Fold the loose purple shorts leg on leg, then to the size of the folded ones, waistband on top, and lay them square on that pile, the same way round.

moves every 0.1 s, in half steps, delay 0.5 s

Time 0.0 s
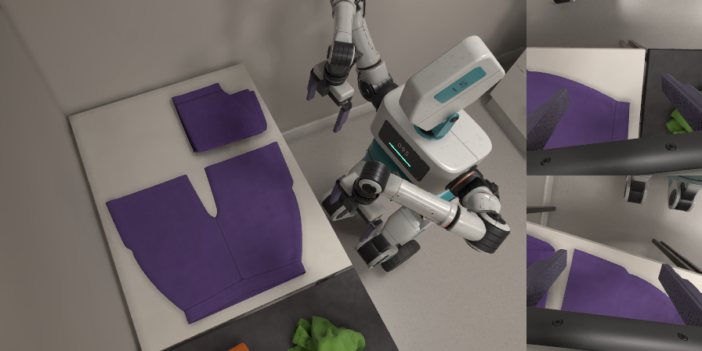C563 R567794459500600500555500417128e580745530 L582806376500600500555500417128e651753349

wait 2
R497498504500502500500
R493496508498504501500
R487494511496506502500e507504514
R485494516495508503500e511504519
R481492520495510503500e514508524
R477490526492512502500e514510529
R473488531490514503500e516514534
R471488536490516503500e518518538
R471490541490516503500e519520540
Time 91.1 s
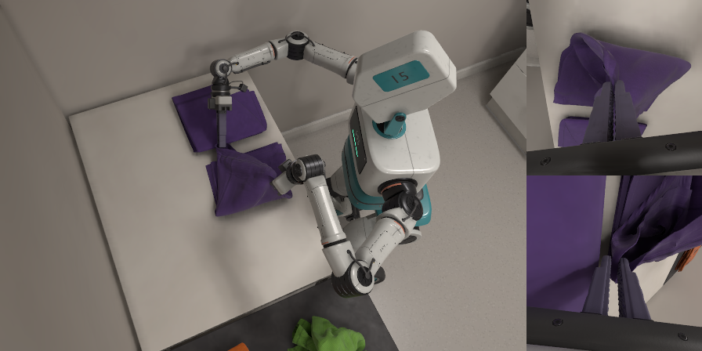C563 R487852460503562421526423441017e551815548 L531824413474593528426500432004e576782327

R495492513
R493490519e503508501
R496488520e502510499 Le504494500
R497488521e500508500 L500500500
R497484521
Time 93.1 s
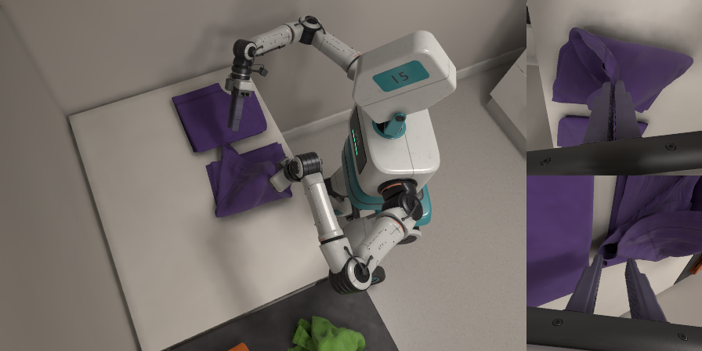C563 R498836470484575436535443425035e562807561 L530825415474593528426500432004e574781328

R535500476516496515503
R534502475516494515500
R534502473514494515500e485478483
R535502470513494514500
R534502468513494514500
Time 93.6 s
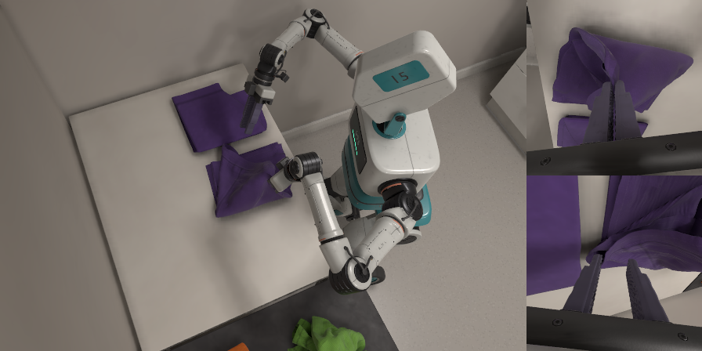C563 R509833465470581449540462416035e564802563 L530825415474593528426500432004e574781328

R533504467513494514500
R531504467512494512500
R530504470511496510500
R526506472510496511500
R524504471509496509500
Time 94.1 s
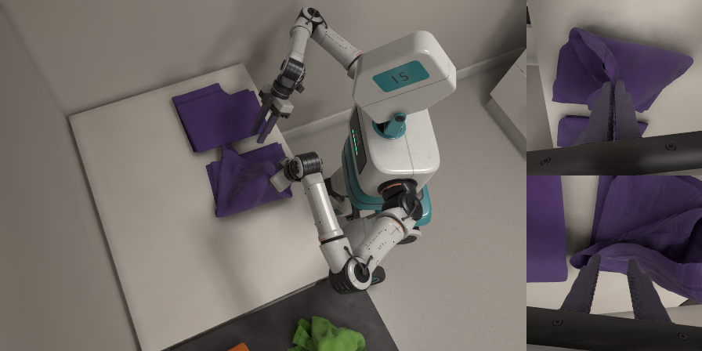C563 R518834458461582459548480415038e559797557 L530825415474593528426500432004e574781328

R521504474508496507503
R516504479505498506500
R514504482505498506500
R508502489
hold
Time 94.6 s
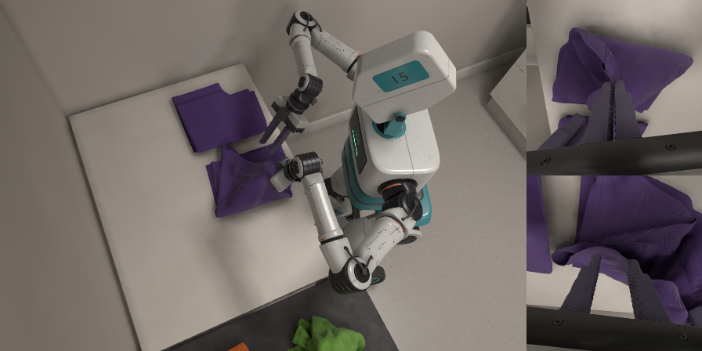C563 R525835450454581465553493415038e553793549 L530825415474593528426500432004e574781328

hold
hold
hold
R504502494 L498500496
R507504488498498501500 L496502495
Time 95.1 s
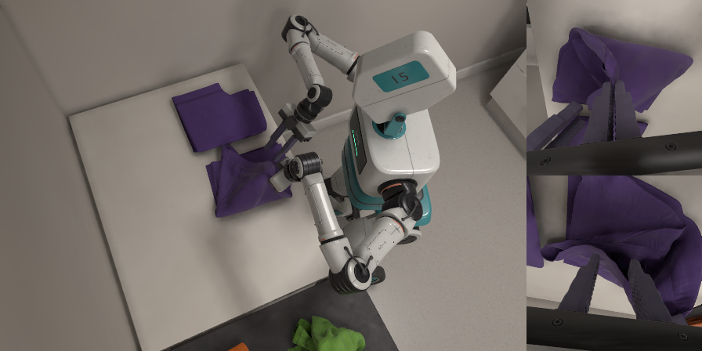C563 R529836445450581468554500416041e548789540 L530825415474593528426500432004e574781328

R510504484499498503500 L492504493
R511504481499498503500 L489504492
R509504478497498504500 L489504490
R509508478497498504500 L488504488
R508510476497496504500 L486504489
R508510474497496504503 L486504489
